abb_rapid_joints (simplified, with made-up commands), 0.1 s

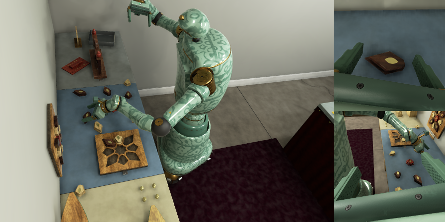R joints 66 62 -10 116 -75 100 -74, 396 -229 387, 0 92 -40, 97 10 23, 110. L joints 77 41 -82 93 37 -52 -104, 695 165 44, 79 -18 -58, -23 -97 0, 90. Torso joints 242. Base. Camera 550 1148 1161, -20 -65 -73, -98 14 14
T_ROB_R: MoveAbsJ [66.4,62.4,-10.2,116.2,-74.6,100.1,-73.8], v10, fine, tool0;
T_ROB_R: g_MoveTo 110.0;
T_ROB_L: MoveAbsJ [76.7,40.6,-82.3,92.8,37.4,-52.0,-103.8], v10, fine, tool0;
T_ROB_L: g_MoveTo 90.4;
Set_torso [242.3];
Set_base [0.0,0.0,0.0];

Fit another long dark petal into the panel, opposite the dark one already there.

T_ROB_L: MoveAbsJ [75.6,39.8,-82.6,91.0,35.6,-50.5,-103.8], v100, fine, tool0;
T_ROB_L: g_MoveTo 82.4;
